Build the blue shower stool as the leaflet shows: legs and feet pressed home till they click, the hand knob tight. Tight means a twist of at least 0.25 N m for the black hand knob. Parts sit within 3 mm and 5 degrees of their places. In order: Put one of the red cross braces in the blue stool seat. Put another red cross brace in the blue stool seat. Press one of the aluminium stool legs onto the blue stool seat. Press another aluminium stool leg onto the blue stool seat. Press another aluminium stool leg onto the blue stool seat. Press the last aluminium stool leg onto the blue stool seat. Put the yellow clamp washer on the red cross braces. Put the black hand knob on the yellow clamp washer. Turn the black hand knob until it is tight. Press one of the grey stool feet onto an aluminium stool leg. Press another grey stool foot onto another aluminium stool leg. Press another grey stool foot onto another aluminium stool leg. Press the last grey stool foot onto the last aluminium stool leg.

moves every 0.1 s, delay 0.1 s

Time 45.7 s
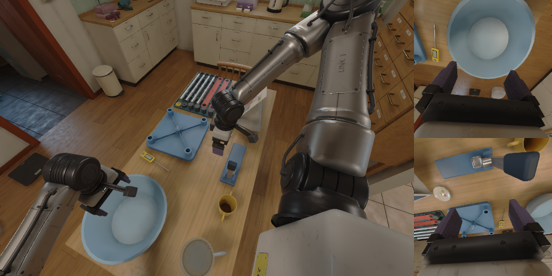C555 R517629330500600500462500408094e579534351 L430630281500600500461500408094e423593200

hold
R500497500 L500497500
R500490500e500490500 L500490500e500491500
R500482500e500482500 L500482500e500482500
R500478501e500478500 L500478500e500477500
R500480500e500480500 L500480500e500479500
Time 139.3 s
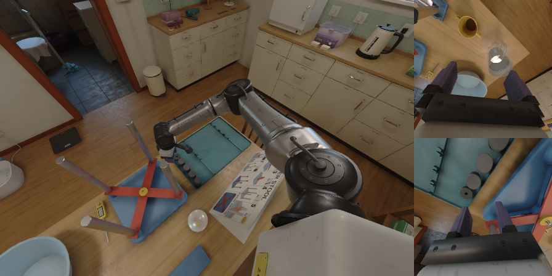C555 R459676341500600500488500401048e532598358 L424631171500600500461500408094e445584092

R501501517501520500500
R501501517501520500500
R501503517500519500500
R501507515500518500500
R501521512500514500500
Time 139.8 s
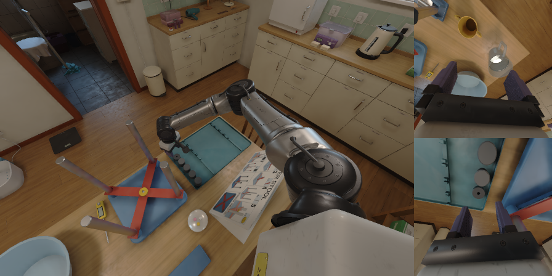C555 R460677350500600500453500411048e534599359 L424631171500600500461500408094e445584092

R500533507500509500500
R500535502
R500528501
R500516501
hold
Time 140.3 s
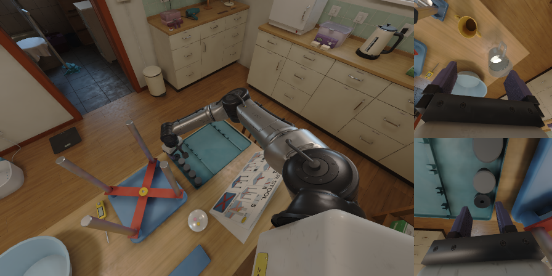C555 R460692353501600500444500417048e532606356 L424631171500600500461500408094e445584092

hold
hold
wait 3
R501508500e497501499
R501515500
R501517500
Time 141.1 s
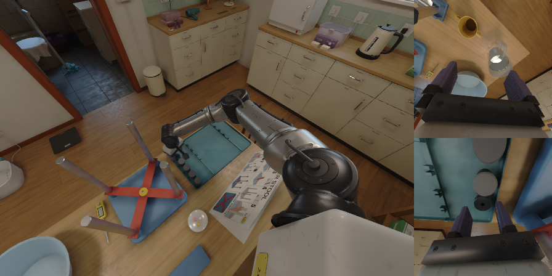C555 R460694353500600500444500417048e531607355 L424631171500600500461500408094e445584092

R501514500
R500512500
R500511500
R500507500
hold
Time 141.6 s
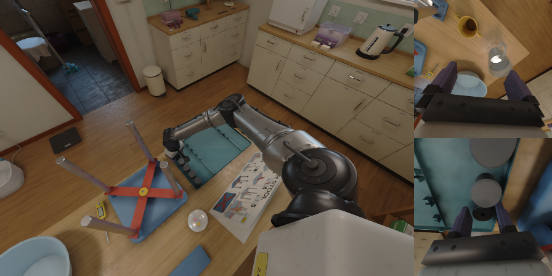C555 R460701353500600500444500417048e529610353 L424631171500600500461500408094e445584092

hold
R500500500500500500479
R500500500
hold
hold
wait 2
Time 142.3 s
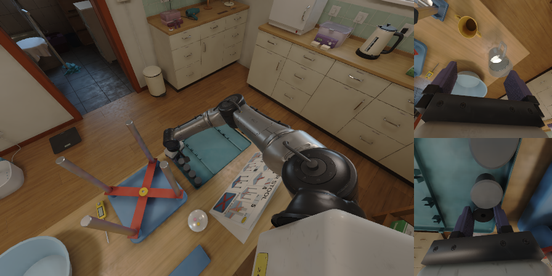C555 R460701353500600500444500417037e529611353 L424631171500600500461500408094e445584092

hold
hold
R500484500
R500466500
R499454501
R500451500e512474512
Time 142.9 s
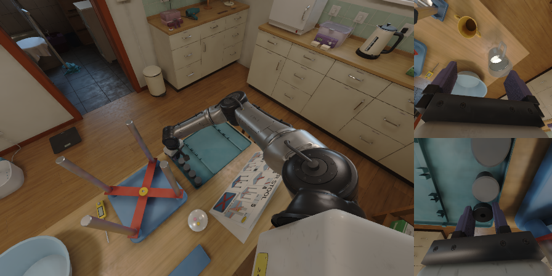C555 R460695353500600500444500417036e531607355 L424631170500600500461500408094e445584092

R501449498500499500500
R501450498500496500500
R503459494500490500500
R505470489500485499500
R506484487500482499500
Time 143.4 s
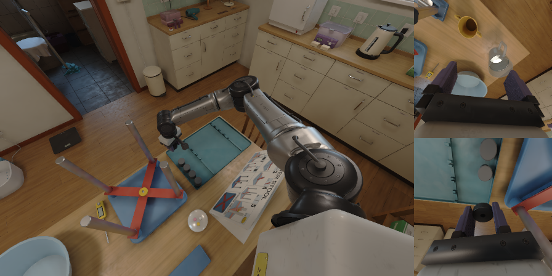C555 R461669352499600500450500414036e538596360 L424631171500600500461500408094e445584092

R505495487499481500500
R506500487499480500500
R507500486500480500500
R507500487500481500500
R506500487500481500500
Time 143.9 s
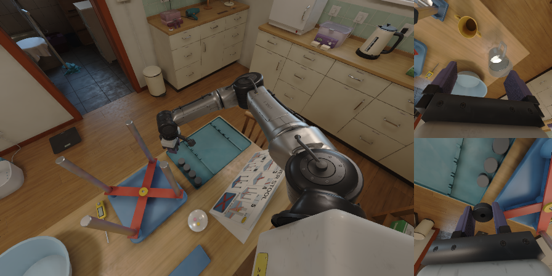C555 R464665345500600500482500402036e540594361 L424631171500600500461500408094e445584092

R505500486500480500500e500496501
R504500484500480500500
R497500479500481500500
R488501471500482499500
R475500464500487500500
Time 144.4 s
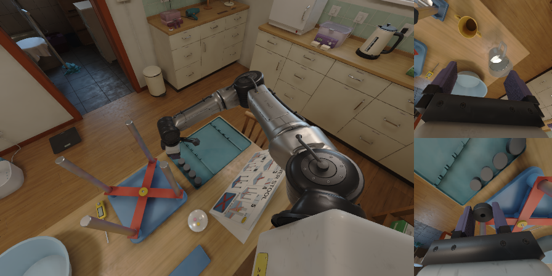C555 R466665337500600500518500402036e539593361 L424630171500600500461500408094e445584092

R464499460500493500500
R459500460
R458500461500499500500e452507481
R461500463
R463499466
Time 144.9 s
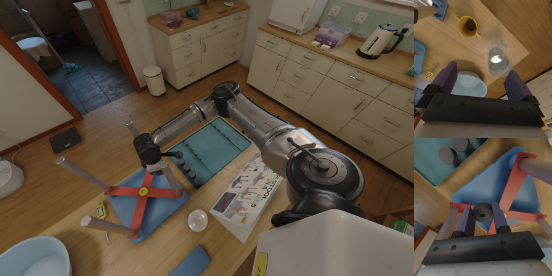C555 R448665317500600500530500405036e518598354 L424630171500600500461500408094e445584092

R470500471
R477500478
R482503484
R485506486
R490510491
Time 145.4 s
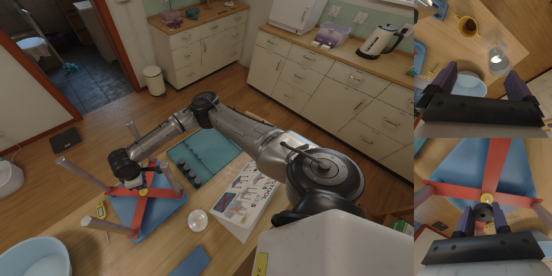C555 R433666303500600500530500405036e502601344 L424631171500600500461500408094e445584092

R496512496
hold
R501503500
hold
hold
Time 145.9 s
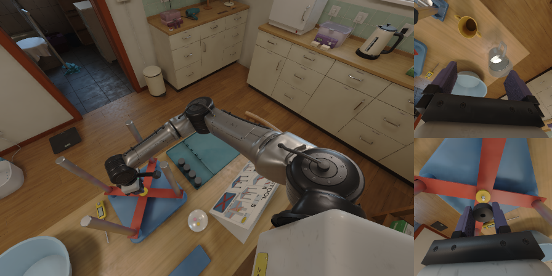C555 R431670301500600500530500405036e499604341 L424631171500600500461500408094e445584092

R500500500
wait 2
R499510499
R498519499
R498522499
R499518499
R500514500
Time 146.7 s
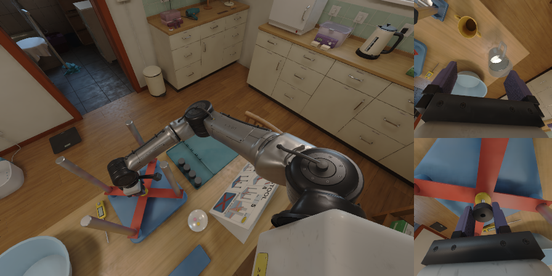C555 R430677300500600500530500405036e498608339 L424631171500600500461500408094e445584092

R500510500
hold
hold
hold
R500502500500520500500e500501500
